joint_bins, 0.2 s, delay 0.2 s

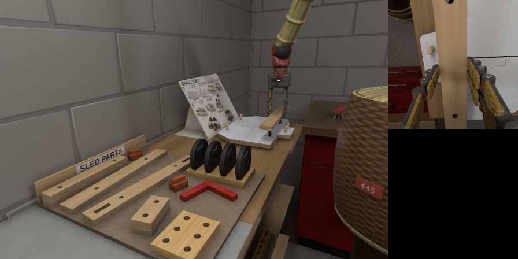R joints 97 35 34 77 1 35 42, -39 -624 109, 1 0 -100, 66 -75 1, 49. Torso joints 424. Base. Camera 707 321 390, -32 -90 -29, -94 34 -3

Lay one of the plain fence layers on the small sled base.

128 129 128 127 128 127 128 77 128 128 128 128
